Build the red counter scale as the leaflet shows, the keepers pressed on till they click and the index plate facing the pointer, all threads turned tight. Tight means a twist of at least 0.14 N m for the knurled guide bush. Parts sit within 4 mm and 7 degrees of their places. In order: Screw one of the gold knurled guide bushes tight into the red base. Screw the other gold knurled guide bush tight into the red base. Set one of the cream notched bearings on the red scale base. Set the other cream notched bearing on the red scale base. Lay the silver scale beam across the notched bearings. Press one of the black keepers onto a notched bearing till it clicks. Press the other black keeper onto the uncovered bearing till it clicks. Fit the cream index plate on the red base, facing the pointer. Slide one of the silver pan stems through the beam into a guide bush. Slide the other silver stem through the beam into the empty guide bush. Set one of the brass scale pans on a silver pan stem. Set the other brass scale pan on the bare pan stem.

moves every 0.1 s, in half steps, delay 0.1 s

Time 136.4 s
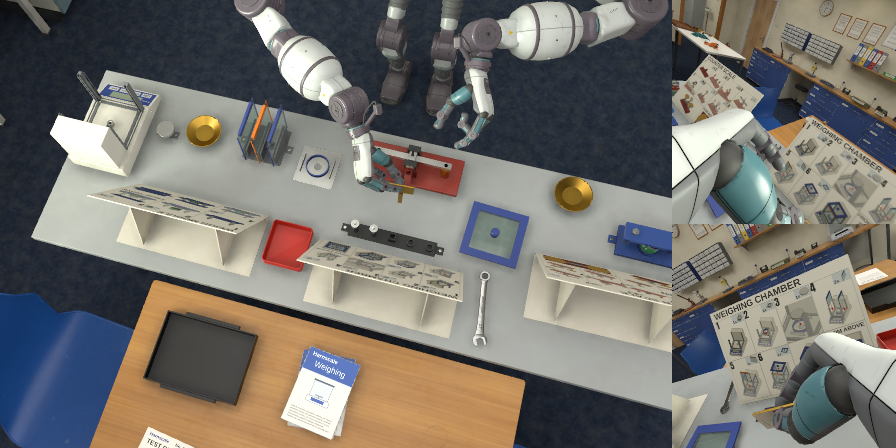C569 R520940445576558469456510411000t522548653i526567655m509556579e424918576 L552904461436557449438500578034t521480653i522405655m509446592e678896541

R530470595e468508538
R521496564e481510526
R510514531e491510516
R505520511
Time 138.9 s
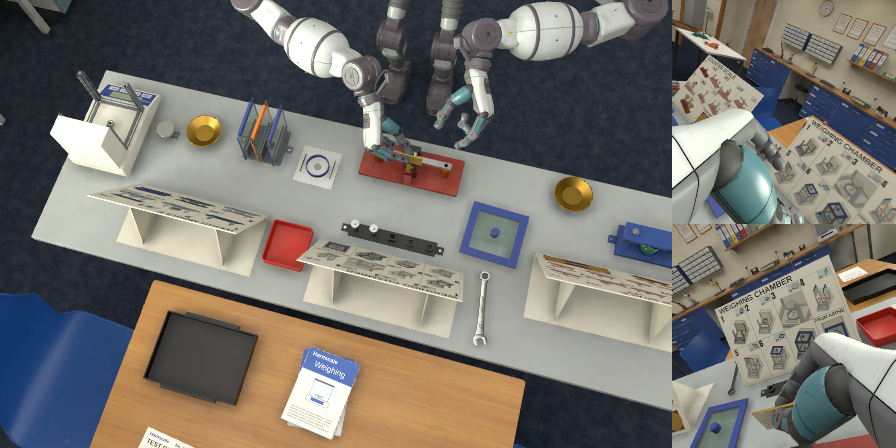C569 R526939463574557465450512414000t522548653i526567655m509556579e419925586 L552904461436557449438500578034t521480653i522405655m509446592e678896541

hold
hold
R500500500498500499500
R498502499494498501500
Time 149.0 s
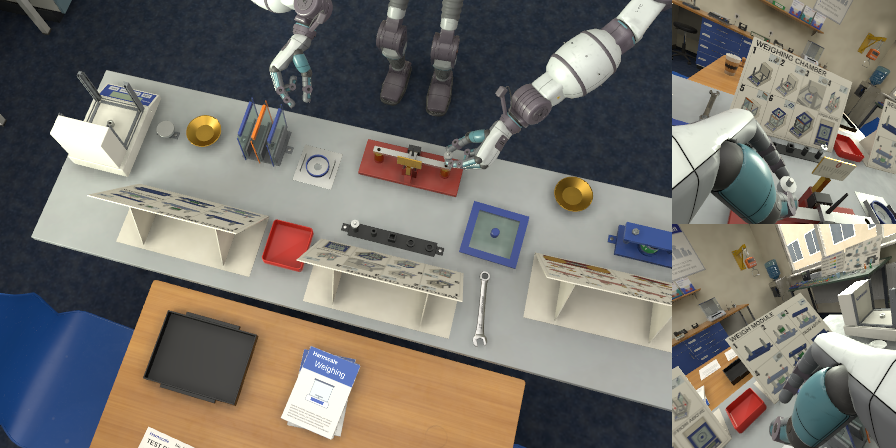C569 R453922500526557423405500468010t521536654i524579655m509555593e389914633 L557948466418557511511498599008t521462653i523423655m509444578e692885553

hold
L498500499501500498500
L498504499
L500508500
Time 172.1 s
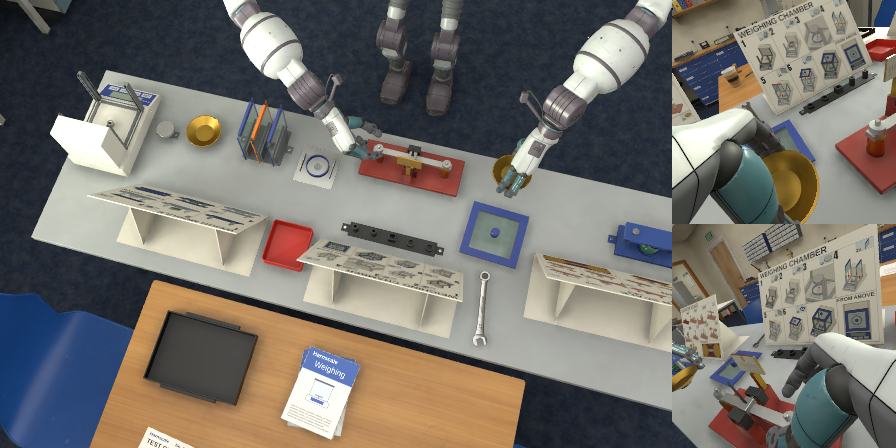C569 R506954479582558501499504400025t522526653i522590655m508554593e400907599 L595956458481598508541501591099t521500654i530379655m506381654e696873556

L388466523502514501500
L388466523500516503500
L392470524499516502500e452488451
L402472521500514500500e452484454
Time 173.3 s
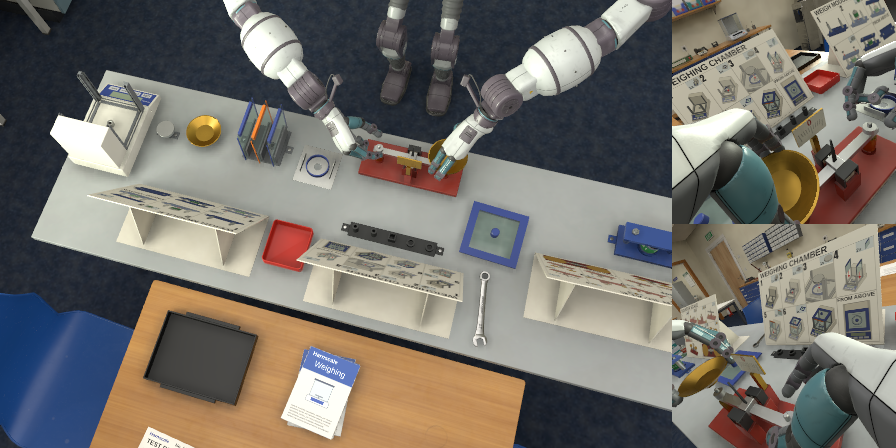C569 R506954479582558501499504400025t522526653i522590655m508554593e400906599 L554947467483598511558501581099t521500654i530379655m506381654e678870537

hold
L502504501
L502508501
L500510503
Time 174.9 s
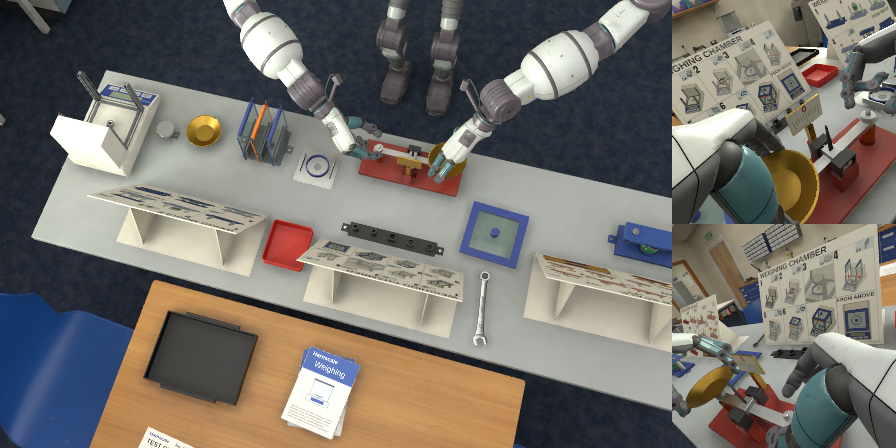C569 R506954479582558501499504400025t522526653i522590655m508554593e400906599 L554954468483598511558501581099t521500654i530379655m506382654e677873537

hold
L500502500t500488501i499510501m500503500
L500504500t500497500i500502500m500501500
L500502500t500501500i500499500m500499500
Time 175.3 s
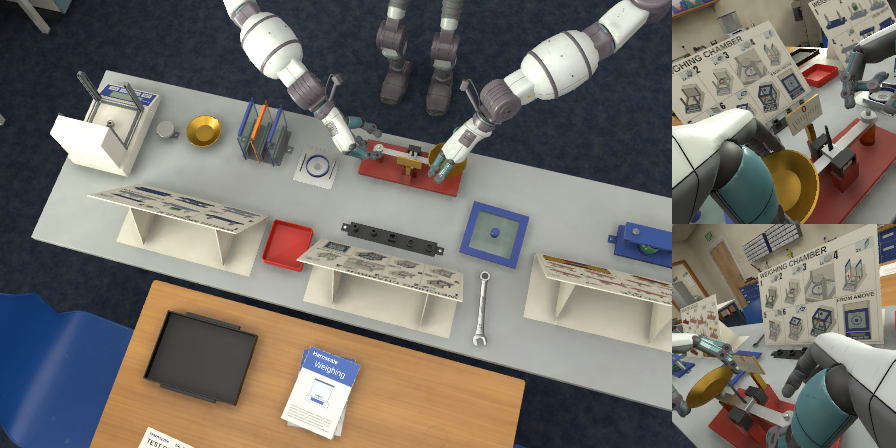C569 R506954480582558501499504400025t522526653i522590655m508554593e400906599 L554955468482598511558501581100t521500654i530379654m505382654e677873537

hold
L500498500i500499500m500498500
Lt500500501
Lt500503500i500500501m500496500
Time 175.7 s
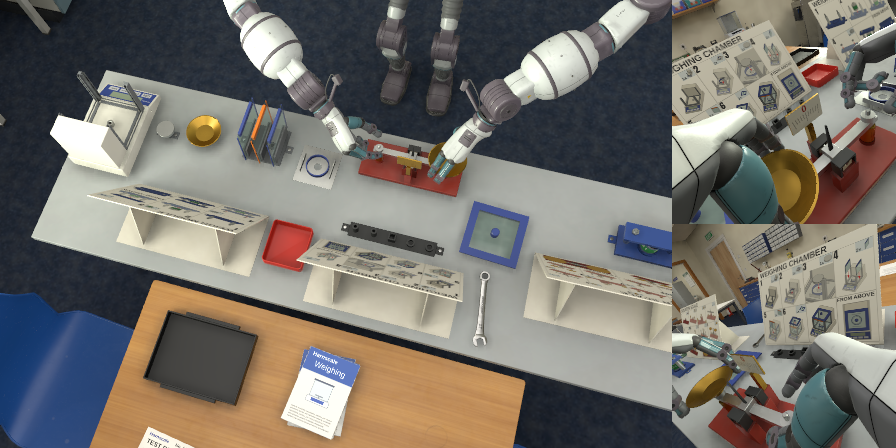C569 R506954479582558501499504400025t522526653i522590655m508554593e400906599 L554954468483598511558501581104t521502653i530377654m505380654e677873537

L500496500t501509499i500497501m500493500
L500486500t501511498i500497500m500491500
L500476500i500495499
L500474500t500503499e502484501
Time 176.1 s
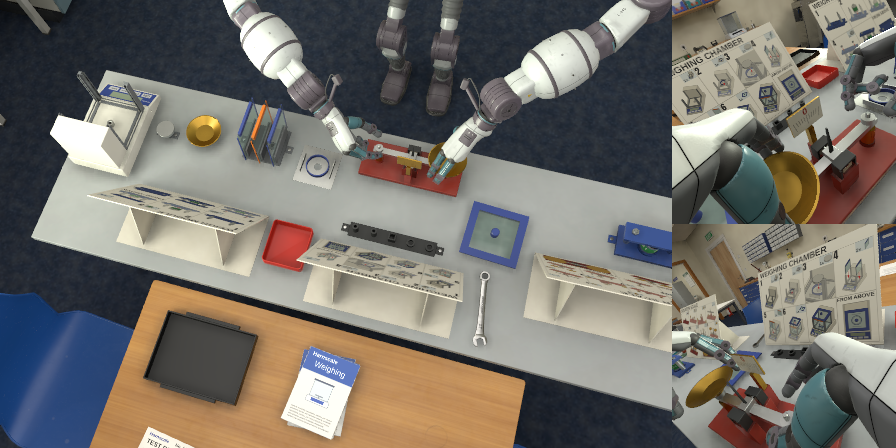C569 R506954479582558501499504400025t522526653i522590655m508554593e400906599 L554952468482598511558501581119t522512652i530374654m505372655e678873537

L500476500
hold
L500496500
hold
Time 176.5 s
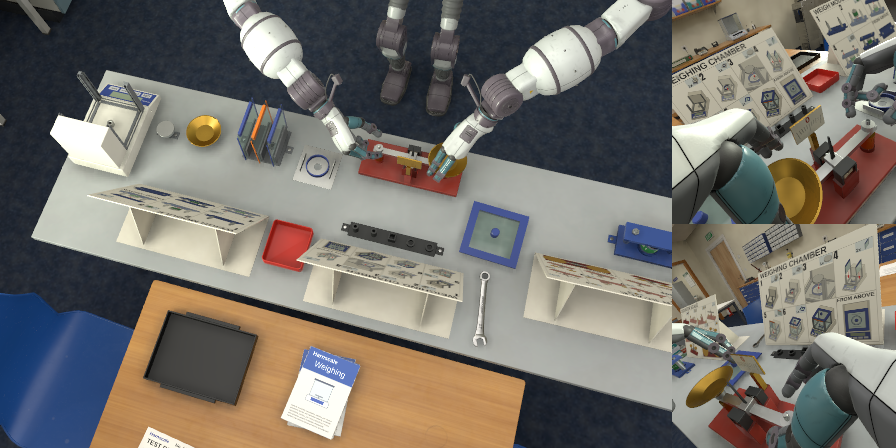C569 R506954480582558501499504400025t522526653i522590655m508554593e400906599 L554948468483598511558501581119t522514652i530370654m505370654e678870537

hold
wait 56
R483488503500500503500t500497501i500503500
R465474507499500504500t500494501i500507500
R443454511499498509500t500491500i500509500
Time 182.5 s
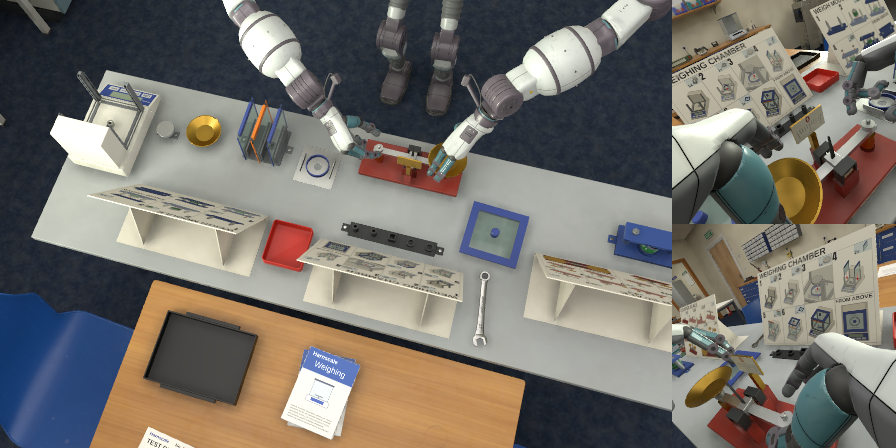C569 R504952480581559501499504400028t521524653i522591655m508554593e399905600 L554949467483598511558501581119t522514652i530370654m505370654e678870537

R422444516501498513500t500489500i499511500e467454536
R408432518500498514500t500489500i499511500e464446543
R402434521500498514500t500489500i500511500e466450547
R396442522500496517500t500489500i500511500e469454547
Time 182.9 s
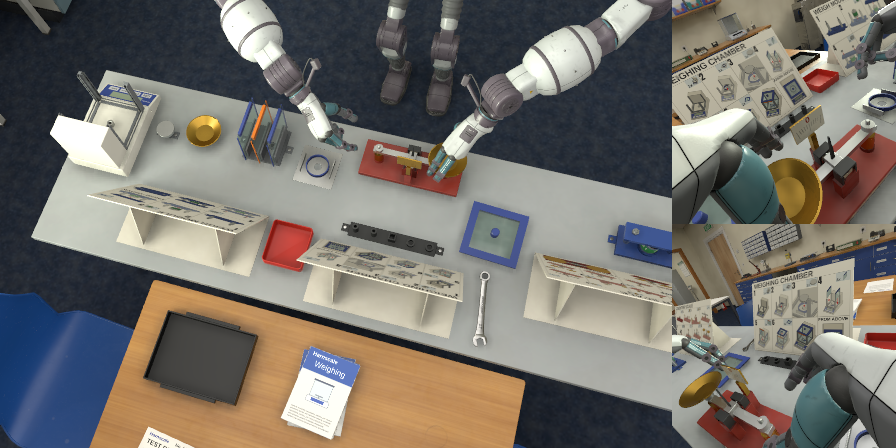C569 R487940483575566501499503400047t521512654i521605655m508554593e392896608 L554948468483598511558501581119t522514652i530370654m505370654e678870537

R392450521499496519500t500488500i500511500
R388462523499498519500t500488500i500511500
R382474524499498519500t500491500i500508500
R382488524500496520500e482476546
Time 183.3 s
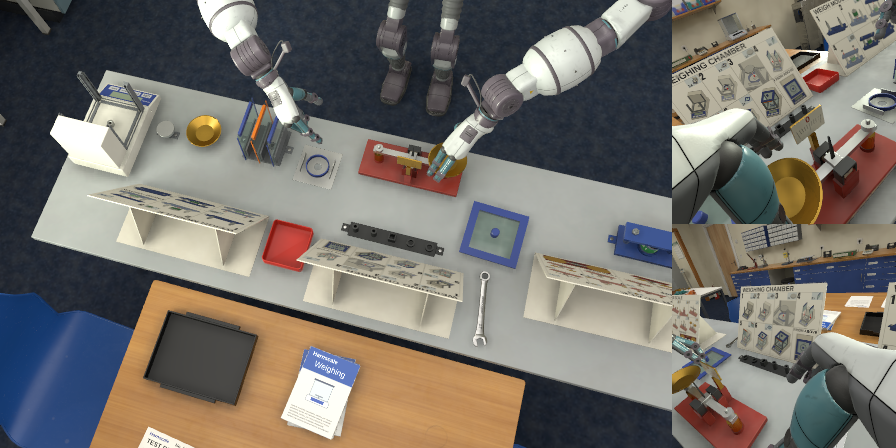C569 R462931488565576502500502400069t521497654i521620655m508554593e386888619 L554948468483598511558501581119t522514652i530370654m505370654e678870537

R382496524500496520500e484476543
R382496524499498519500e486482544
R384498525499498519500e488486541
R384502525499496519500e490484535
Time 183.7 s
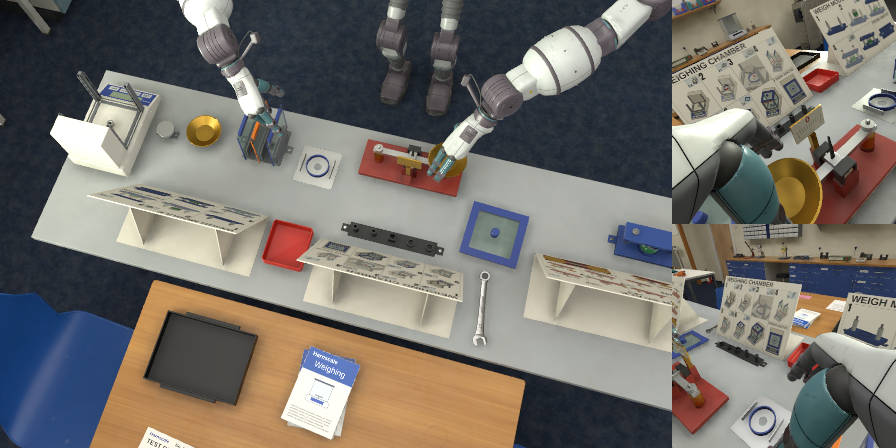C569 R436930494554584502502501400074t521494654i521622655m508554593e382884629 L554949468483598511558501581119t522514652i530370654m505370654e678870537

R384506525498496520500
R385516524498498520500
R386526522499498519500
R391540523499498519500
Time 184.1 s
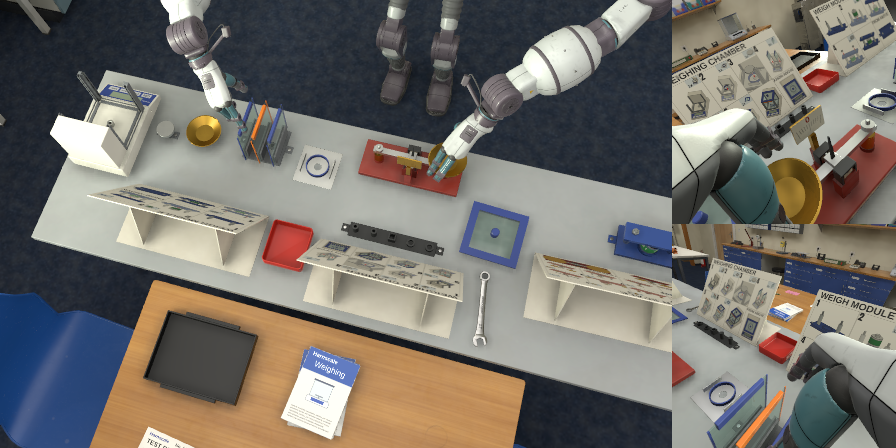C569 R410932499541591501504500400074t521494654i521622655m508554593e380882637 L554948468483598511558501581119t522514652i530370654m505370654e678870537

R395550523499498519500e497502518
R401560522499498519500e498502513
R406566519498498516500
R418572518500498514500
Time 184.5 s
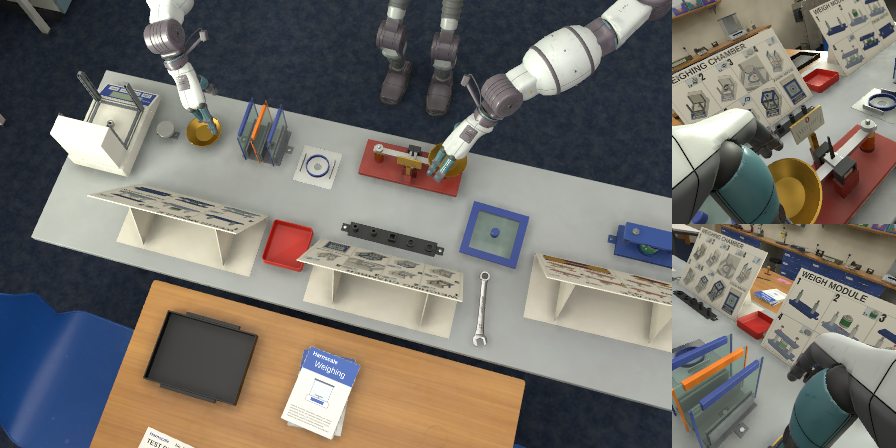C569 R387944504528596501506499400074t521494654i521622655m508554593e380883641 L554948468483598511558501581119t522514652i530370654m505370654e678870537

R436572514499500512500
R465572507499500509500
R488566503 L500500500
R500554500
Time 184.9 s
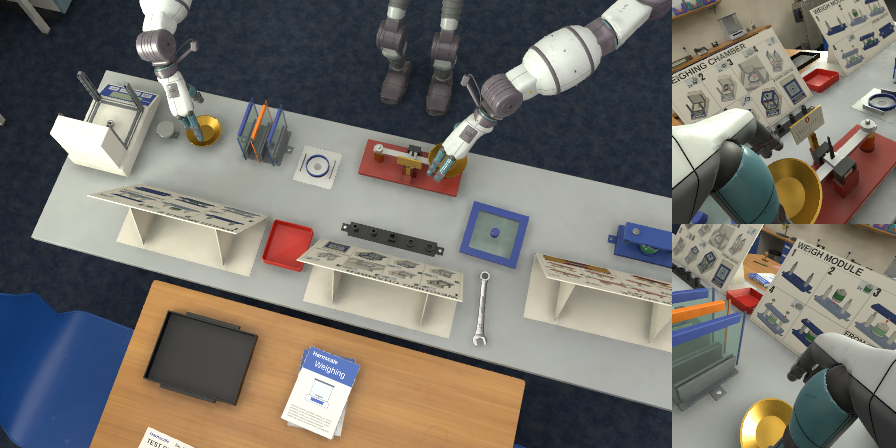C569 R375960507522598500506499400073t521494654i521622655m508554593e380888641 L554948468483598511558501581119t522514652i530370654m505370654e678871537

R503542500e503508492
R501524498
hold
hold
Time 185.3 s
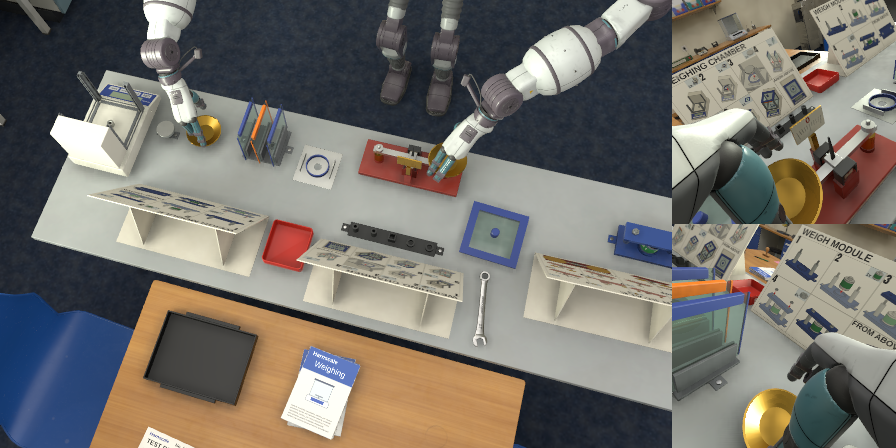C569 R375968506521598500506499400073t521494654i521622655m508554593e381890639 L554948468483598511558501581119t522514652i530370654m505370654e678870537

hold
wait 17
Rt500499500i501501500m500500503
Rt500497499i503504499m499504521
Rt500495499i506506499m498527548
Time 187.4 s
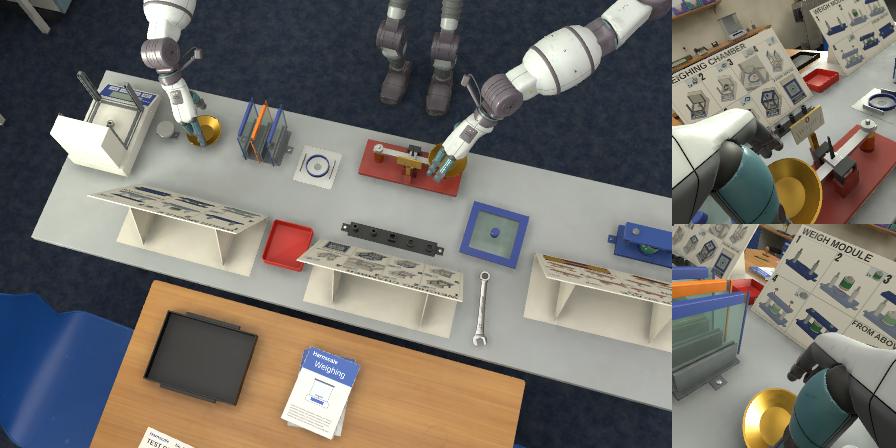C569 R375968507521598500506499400074t521494654i521622655m508554594e381890639 L554948468483598511558501581119t522514652i530370654m505370654e678870537

Rt500494499i507506499m498554553
Rt500495499m499564538
Ri503503499m499548514
Rm500526502
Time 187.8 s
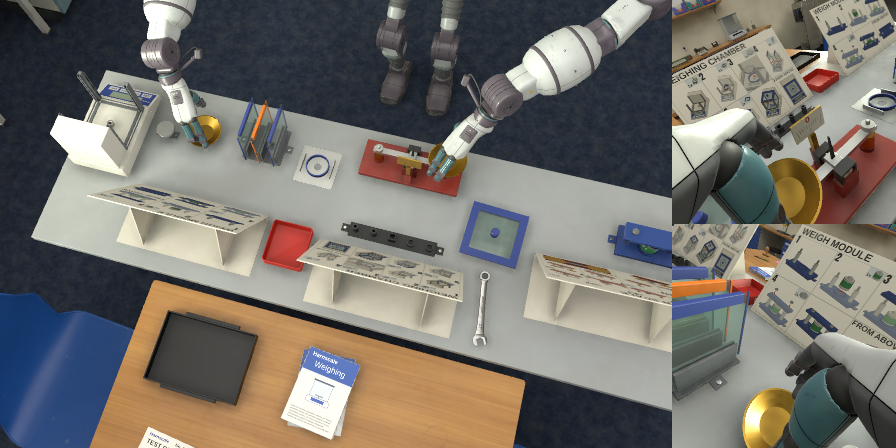C569 R375968507521598500506499400108t521487652i529628654m506603653e381890639 L554948468483598511558501581119t522514652i530370654m505370654e678870537

Rm500512499
hold
hold
hold
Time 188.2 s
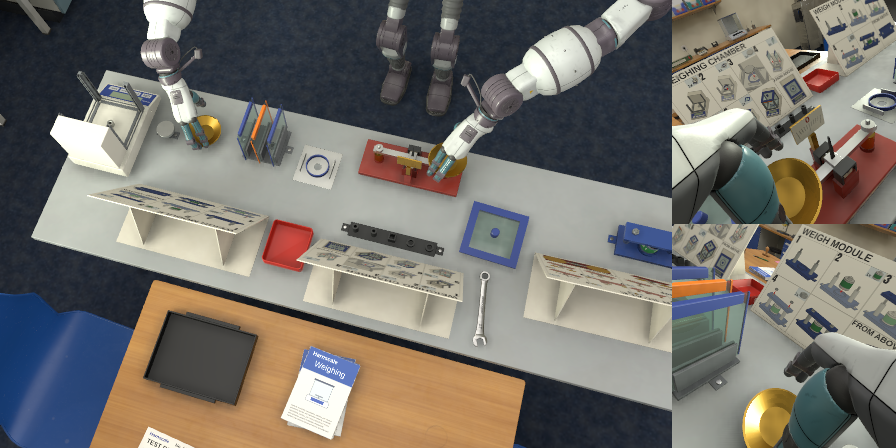C569 R375968507521598500506499400119t521486652i530626655m506630655e381890639 L554948468483598511558501581119t522514652i530370654m505370654e678870537

R500512500
R501526498
R501534498
R501534498
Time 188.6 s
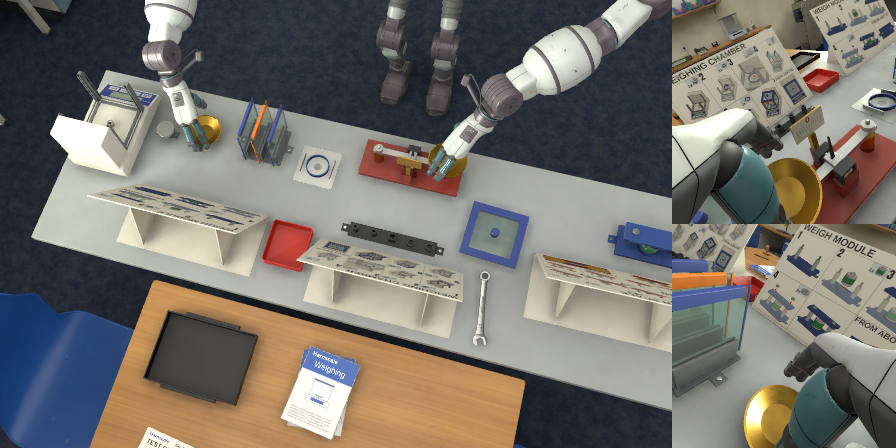C569 R375971506521598500506499400119t521486652i530626655m506630655e382891639 L554948468483598511558501581119t522514652i530370654m505370654e678870537

R500532500
R500526500
R500514500
hold
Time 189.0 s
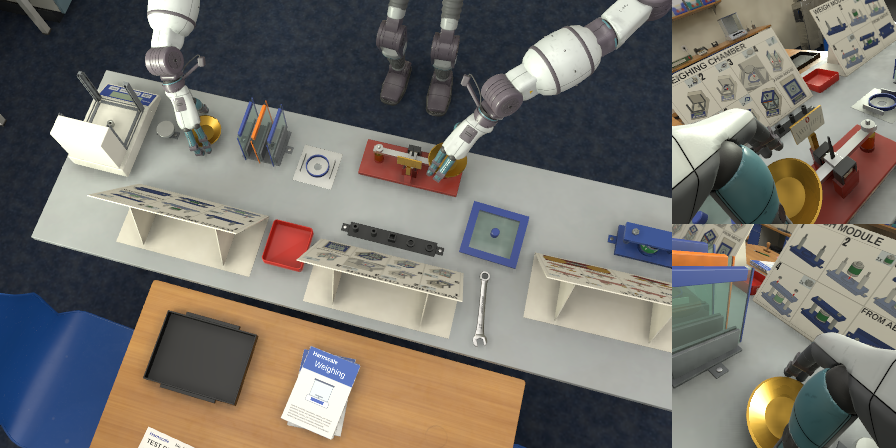C569 R375977506521598500506499400119t521486652i530626655m506630655e382894637 L554948468483598511558501581119t522514652i530370654m505370654e678870537

R500500500
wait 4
Rt500503501i500499500m500497500
Rt500506502i500496500m500493500
Rt500509501i500494499m500490500
Rt500510501i500507498m500489500
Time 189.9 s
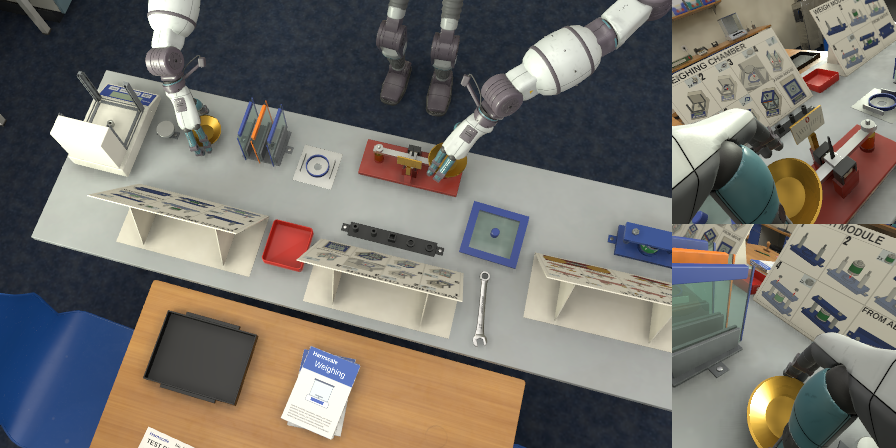C569 R375977506521598500506499400115t521489653i530621656m506627655e382894637 L554948468483598511558501581119t522514652i530370654m505370654e678870537

Rt500499500m500490500
Rt500501501i500502500m500501500
Rt500509502i500492502m500501500
Rt501519502i500486502m500499500
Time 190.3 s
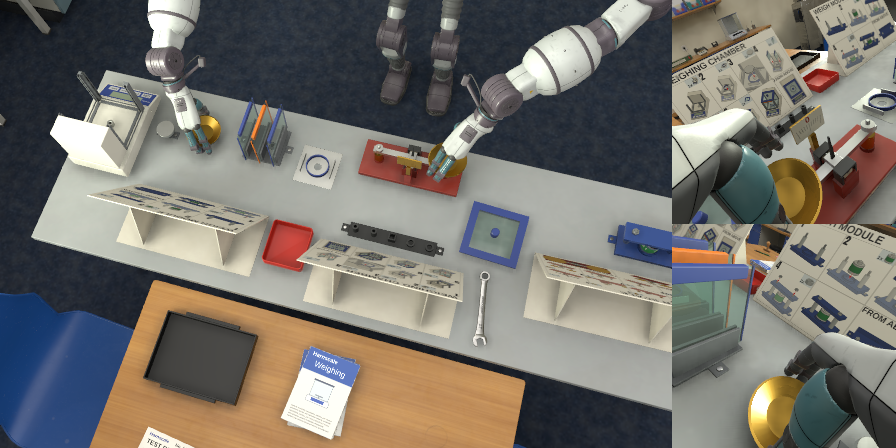C569 R375978506521598500506499400109t521492654i530627654m506617655e382894637 L554948468483598511558501581119t522514652i530370654m505370654e678870537

Rt500519502i500488502m500496500
Rm500494500
Rt500515501i499489502m500493500
hold
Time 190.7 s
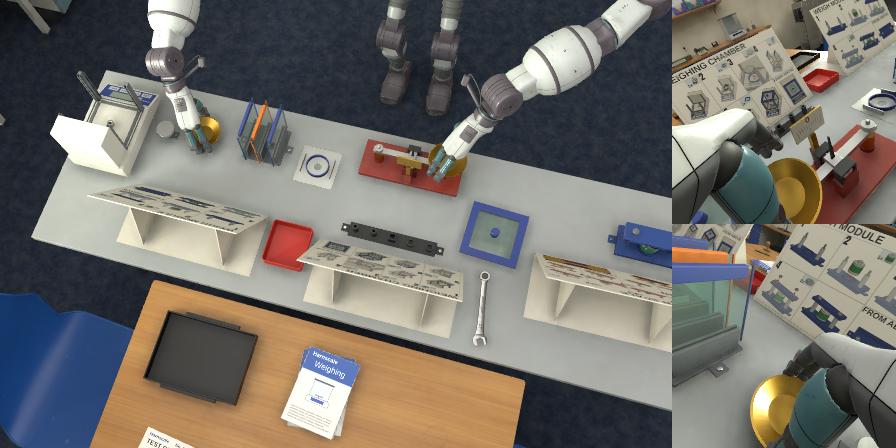C569 R375978506521598500506499400099t521500655i530621656m506619654e382895637 L554948468483598511558501581119t522514652i530370654m505370654e678870537

hold
hold
hold
hold
hold
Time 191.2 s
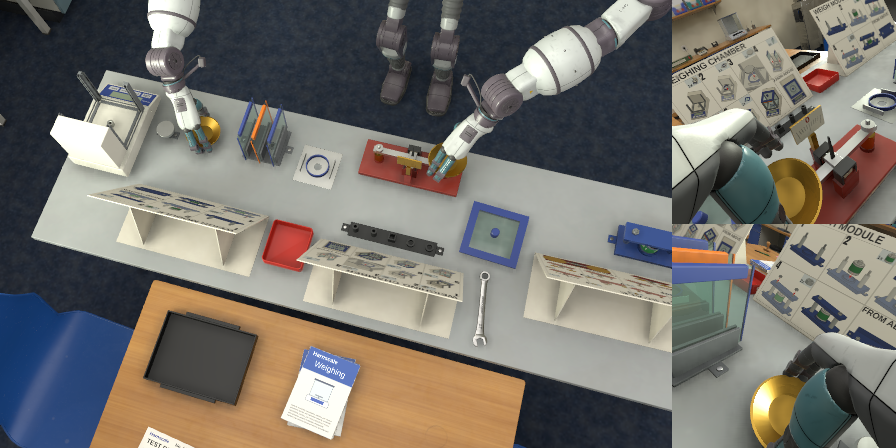C569 R375978506521598500506499400099t521500654i530621656m505618654e382895637 L554948468483598511558501581119t522514652i530370654m505370654e678870537

hold
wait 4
R500480500
R500458500
R503432500e492470511
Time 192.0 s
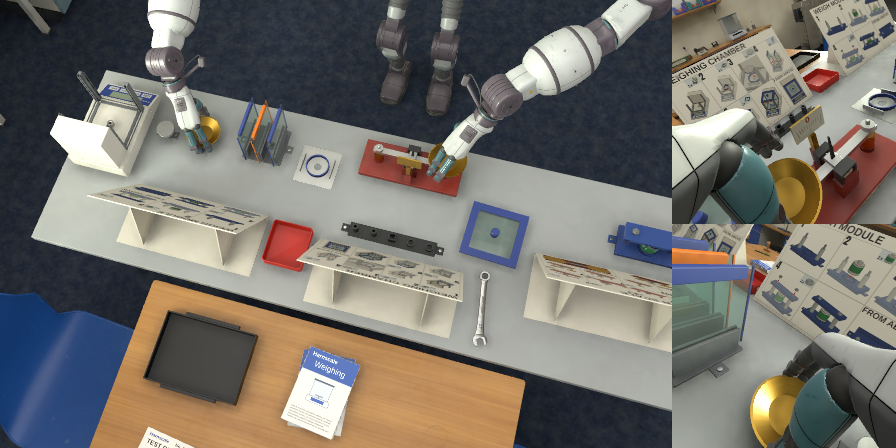C569 R375976506521598500506499400099t521500654i530620656m505618654e382894638 L554949468483598511558501581119t522514652i530370654m505370654e678870537

R507414500e491462513
R512392497500502500500e491460516
R518382496e492460514
R535384493501502498500e495464511
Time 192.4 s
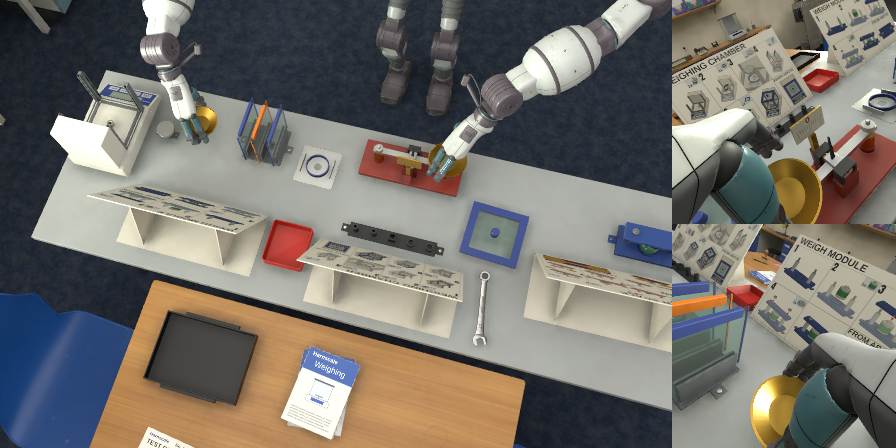C569 R376958506521598500505499400099t521500654i530620656m505618654e380887641 L554948468483598511558501581119t522514652i530370654m505370654e678870537

R553392488501504498500e496468509
R578418484500508500500e497474500
R601448479500510500500e499482494 L500500500
R616474475500510500500e502490484
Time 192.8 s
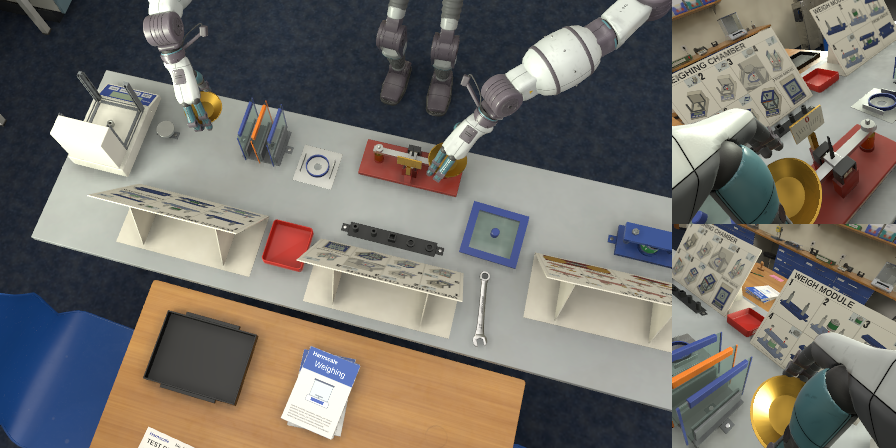C569 R388936504521598499502499400098t521500654i530620656m505617654e379880643 L554949468483598511558501581119t522514652i530370654m505370654e678870537

R621494475500510500500e503496475
R622496474500512500500
R621498475500512500500m502495500
R623498475498510499500
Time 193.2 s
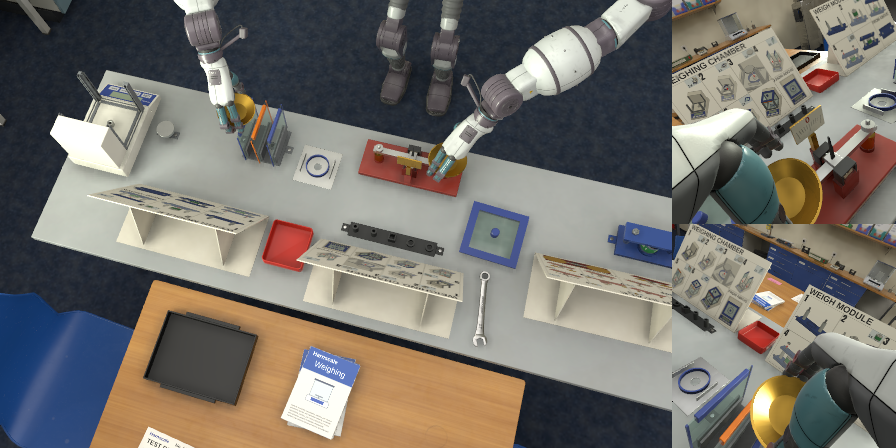C569 R414933498521598498493499400098t521500654i530620656m505617654e380878637 L554948468483598511558501581119t522514652i530370654m505370654e678870537

R621498475498510499500
R621500475500512500500e518502434
R622500477500512500500e522502427
R623498475500510500500e527506421
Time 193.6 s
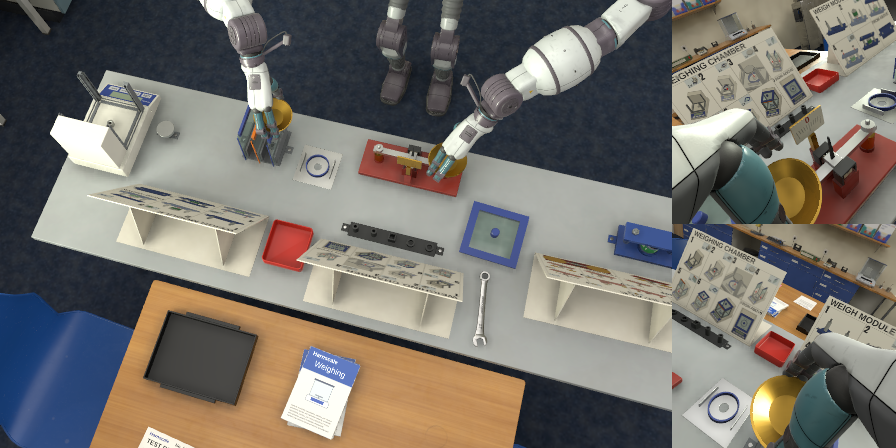C569 R440933493521598496485499401098t521500654i530620656m506617654e383880625 L554948468483598511558501581119t522514652i530370654m505370654e678870537

R623498475500510500500e533510416
R622498474499512502500e539510410
R621498475499512502500e546510408
R622500477500510500500e552510407
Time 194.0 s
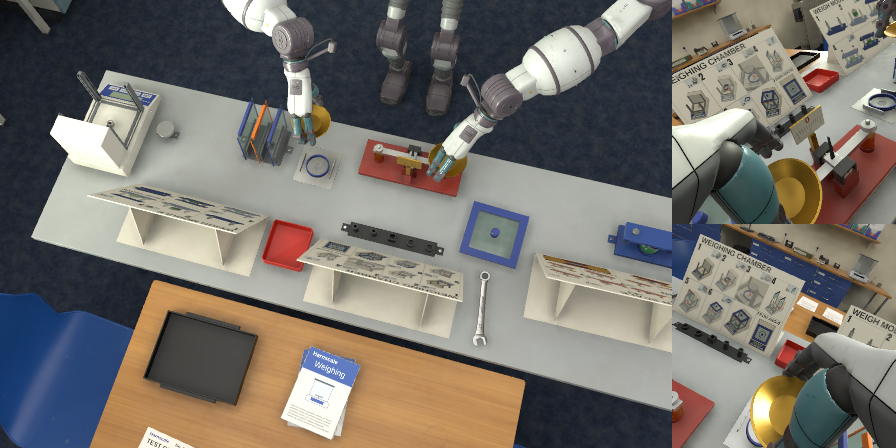C569 R467932487521598494476499403098t521500654i530620656m506617654e390882607 L554948468483598511558501581119t522514652i530370654m505370654e678870537

R623498475500510500500e559508404
R622502477500510500500e570510402
R617512478499510502500e571514411
R594538481499508502500e562526431
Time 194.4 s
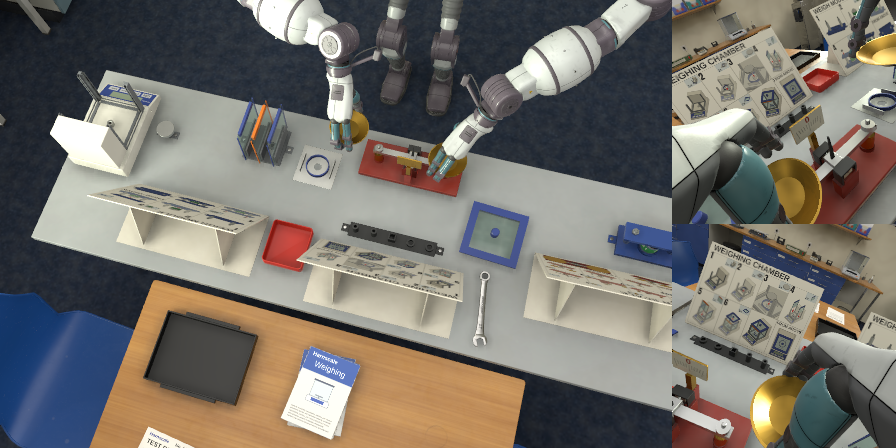C569 R494933482520598493468500405098t521500654i530620656m506617654e403884586 L554949468483598511558501581119t522514652i530370654m505370654e678870537

R565566488500506500500e547540455
R533566494e527536480
R511546498e511524495
R500522500
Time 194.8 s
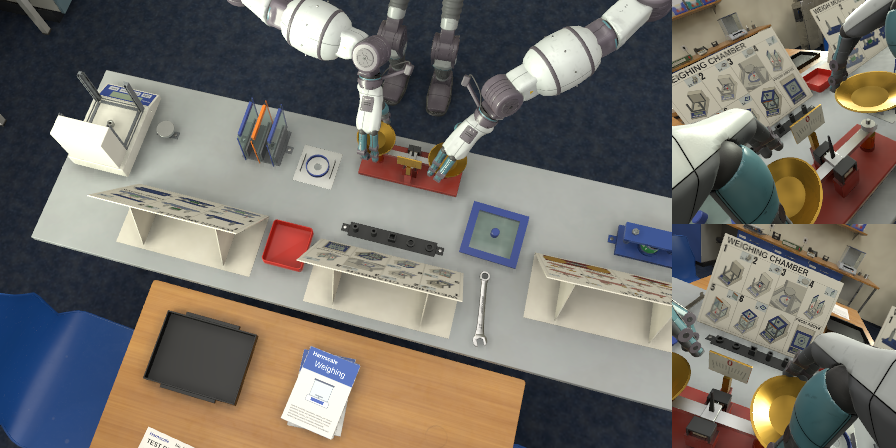C569 R509944479519598492464500407098t521500654i530620656m506617654e413891575 L554949467483598511558501581119t522514652i530370654m505370654e678870537

R500508503
hold
hold
R498500499500502500500
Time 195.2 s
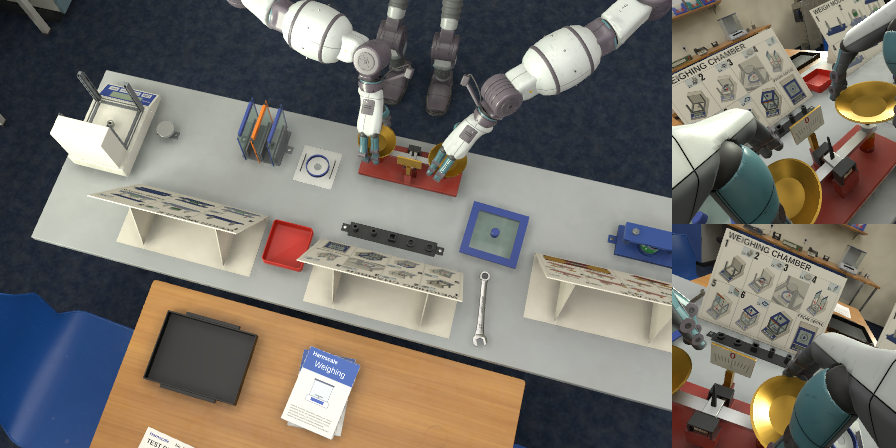C569 R510947479520598492464499407098t521500654i530620656m506617654e414892575 L554948468483598511558501581119t522514652i530370654m505370654e678870537

hold
hold
hold
hold
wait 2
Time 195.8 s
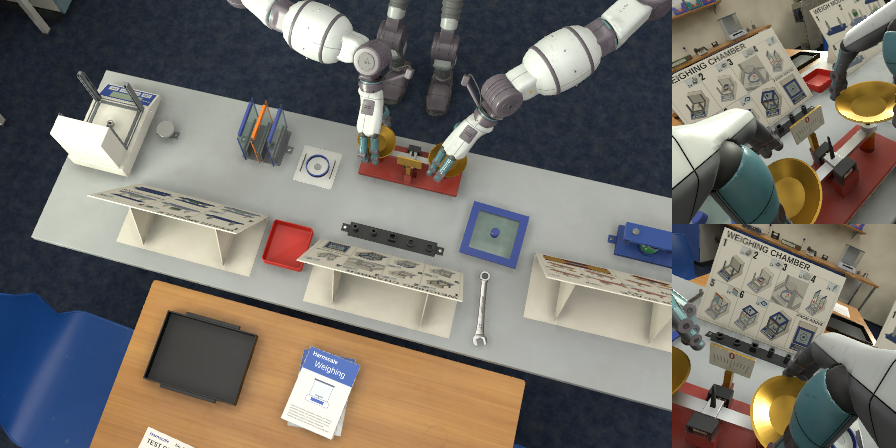C569 R509947479520598492463499407098t521500654i530620656m506617654e414893575 L554948468483598511558501581119t522514652i530370654m505370654e678870537

hold
hold
hold
hold
Rt502514501i498490501
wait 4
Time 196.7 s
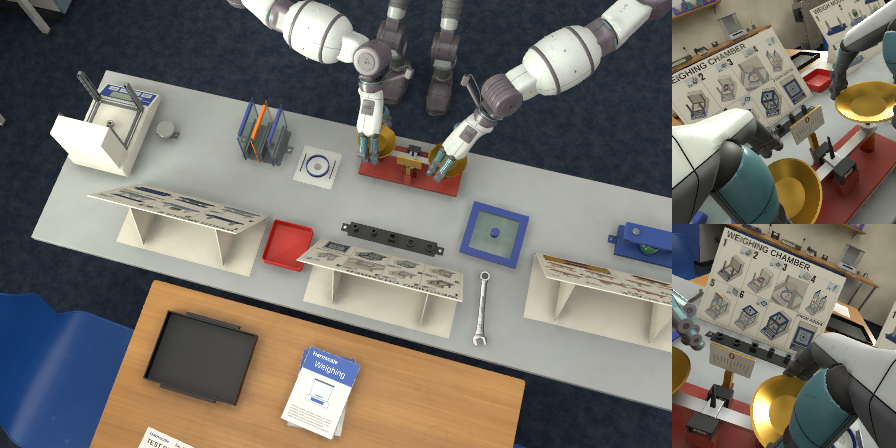C569 R509947479520598492463499407098t523500654i529620655m506617654e414893575 L554948468483598511558501581119t522514652i530370654m505370654e678870537

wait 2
Rt499514501
hold
R503502502500500497500
R505506503499500494500
R504510505497500493500
R502510504497500493500
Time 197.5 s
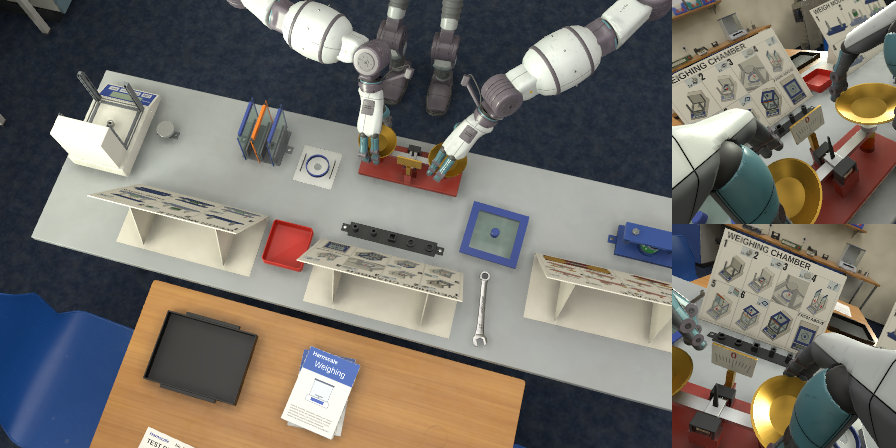C569 R510948479522597491463500407098t522500654i529620655m506617654e414894576 L554948468483598511558501581119t522514652i530370654m505370654e678870537

R505510503497500493500
R505510503499500494500
R503510502
R500508500
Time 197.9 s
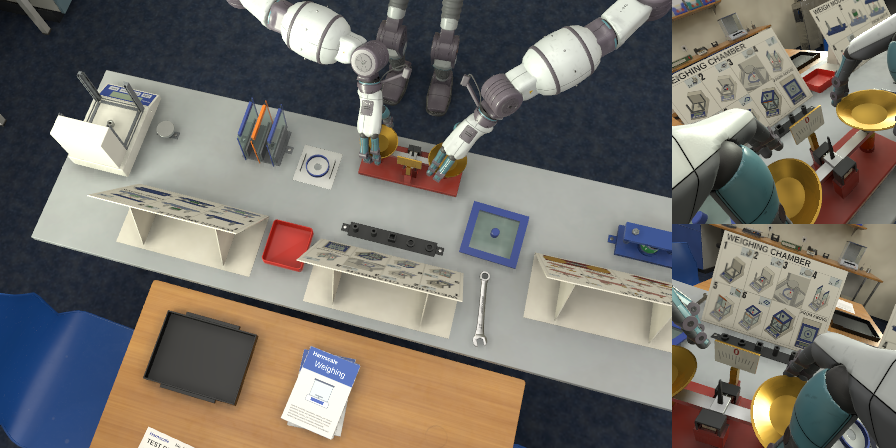C569 R511950480526596490463500407098t521500654i529620655m506617654e412897578 L554948468483598511558501581119t522514652i530370654m505370654e678870537

R500510500
R500510500
R500512500
R500510500
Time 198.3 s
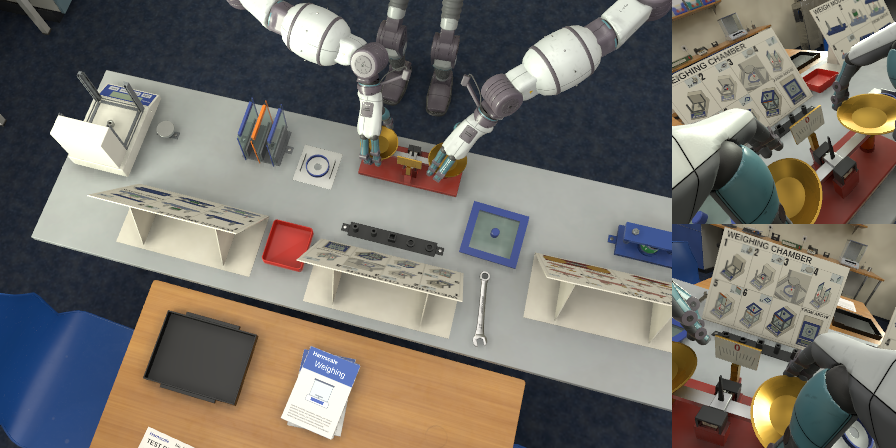C569 R511953480526596490463500407098t521500654i529620655m506617654e413898578 L554948468483598511558501581119t522514652i530370654m505370654e678870537

R502506501
hold
R500502500
hold
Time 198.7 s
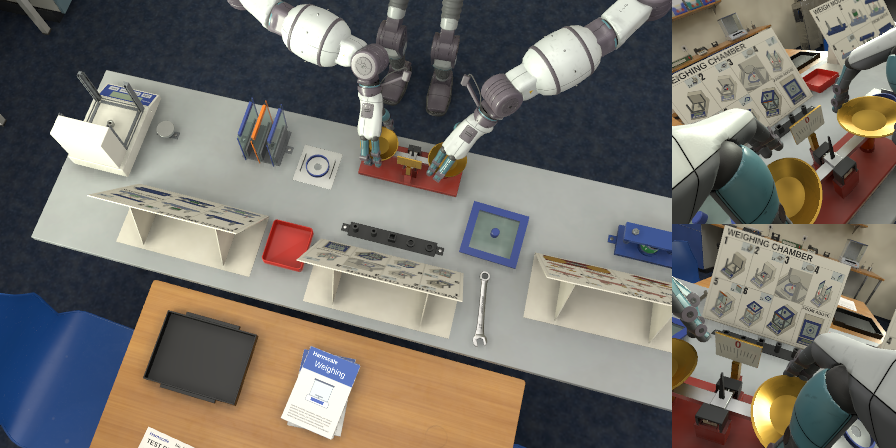C569 R511954480527596490463500407098t522500654i529620655m507616654e413899578 L554948468483598511558501581119t522514652i530370654m505370654e678870537

hold
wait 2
R500502500t500509501i500493501m500497500
Rt500502500i500498500m500499500
Rt500499500i500501500m500501500
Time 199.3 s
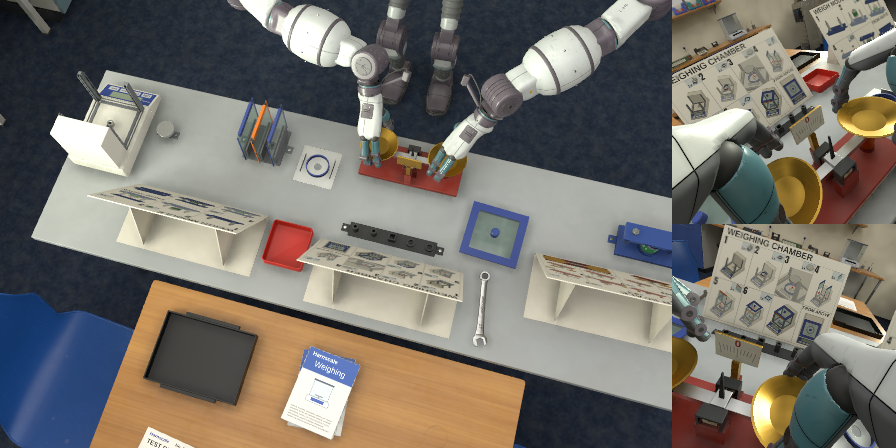C569 R511954480526596490463500407098t521500654i529620655m506616654e413899578 L554948468483598511558501581119t522514652i530370654m505370654e678870537

R500498500
Ri500501500m500501500e498492499
R500498500t500500501i500501500m500502500
R500498500t500497500i500499501m500504500
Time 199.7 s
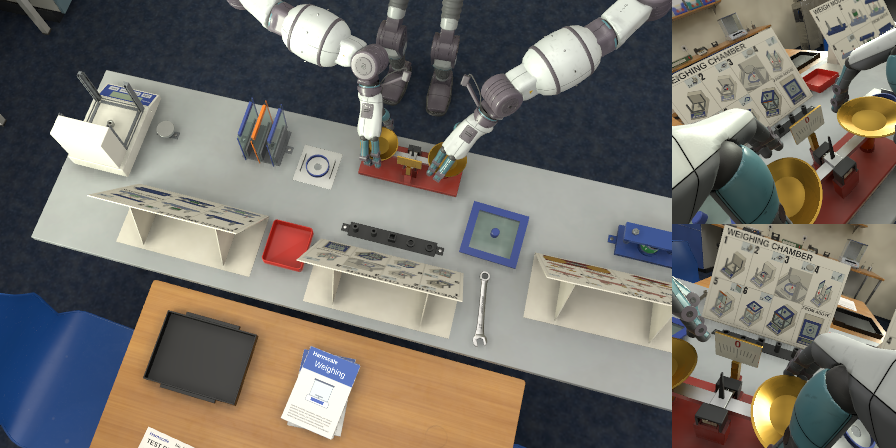C569 R511954480527596490463500407102t521498654i529622655m506618654e413899578 L554948468483598511558501581119t522514652i530370654m505370654e678870537

R500496500t500492499i500506499m500511500
R500486500t500490498i500506499m500511500
R500478500
R500474500
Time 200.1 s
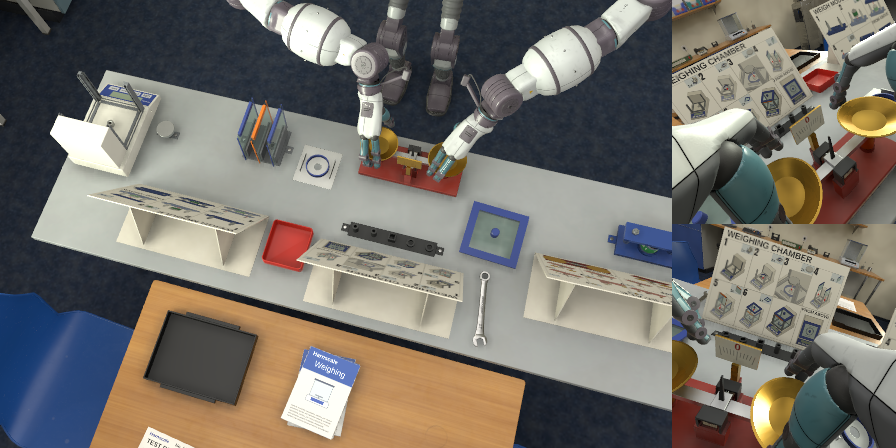C569 R511952480526596490463500407119t521489653i529629654m506629655e413898578 L554948468483598511558501581119t522514652i530370654m505370654e678870537

R500476500
R500484500t500499500i501502499
hold
hold
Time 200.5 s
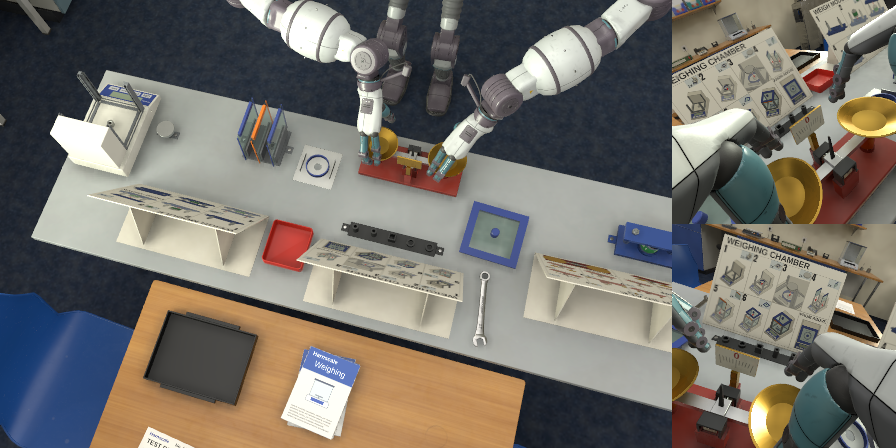C569 R511948480526596490463500407119t521486652i530626655m506630654e412896578 L554948468483598511558501581119t522514652i530370654m505370654e678870537

hold
hold
hold
Rm499500500
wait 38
R497480505e493484503 L506480502
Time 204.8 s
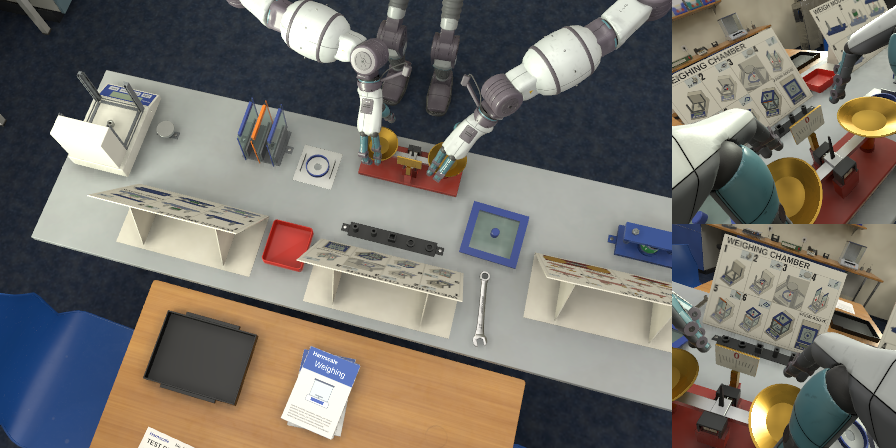C569 R511948480526596490463500407119t521486652i530624655m505630654e412896578 L554948468483598511558501581119t522514652i530370654m505370654e678870537

R488460513e483474510 L519460504
R466442534e462468532 L548442512
R445438557e446466555 L577438520
R436432565e440462567 L587430523
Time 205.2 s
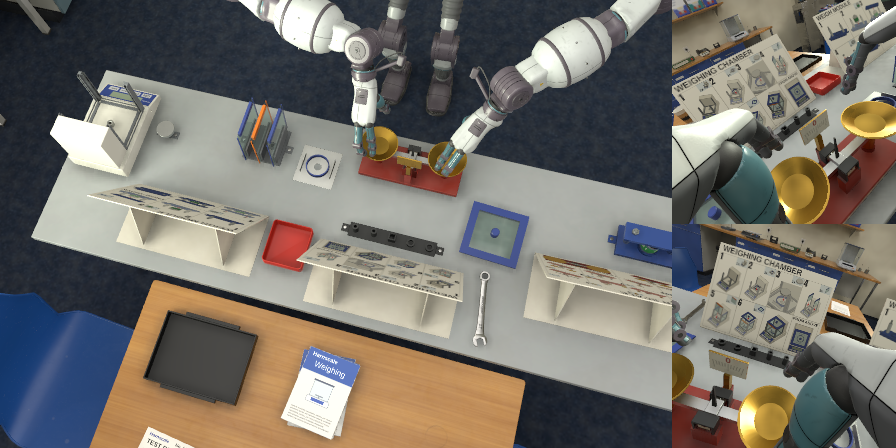C569 R506939485526596490463500407119t521486652i530624655m505630654e408891581 L561940469483598511558501581119t522514652i530370654m505370654e683868541

R438434564e443462570 L585434522
R451452548e458470556 L567452516
R468468531 L546468508
R484486513 L522488501
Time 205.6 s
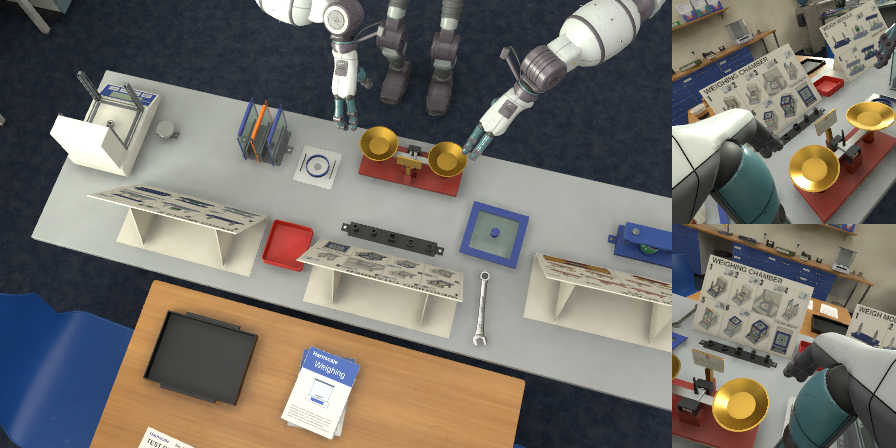C569 R495927497526596489463500407119t521486652i530624655m505630654e397884595 L577927473482598510558502581119t522514652i530370654m505370654e695866555

hold
L500500497
R500500500 L500498500
hold
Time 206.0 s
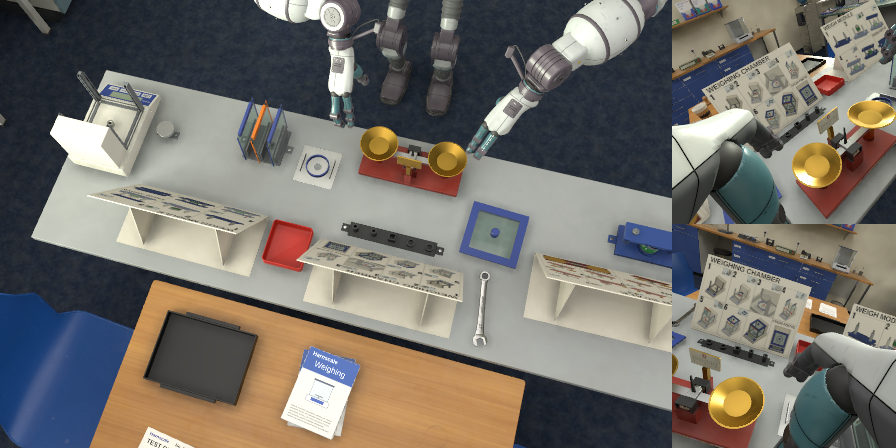C569 R493926498526596490463500407119t521486652i530624655m505630654e395883597 L579926473483598511558501581119t522514652i530370654m505370654e696866557

hold
hold
R499500502 L500500500
hold
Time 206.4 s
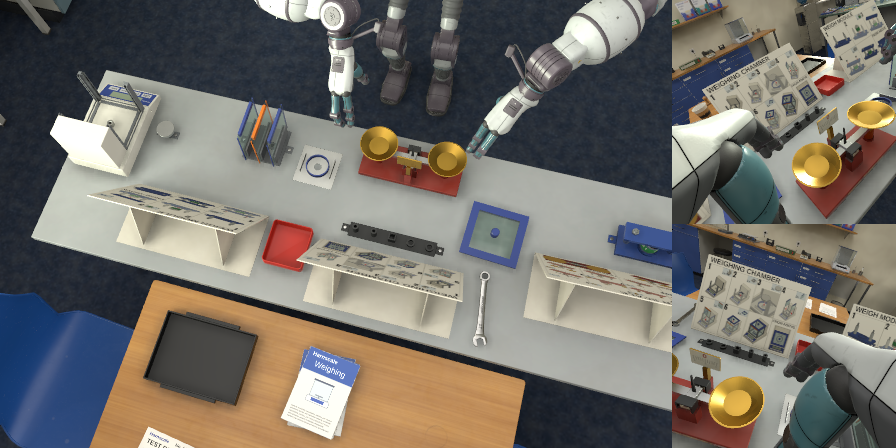C569 R493926498526596490463500407119t521486652i530624655m505630654e395883597 L579926473483598511558501581119t522514652i530370654m505370654e696865557

hold
hold
hold
hold
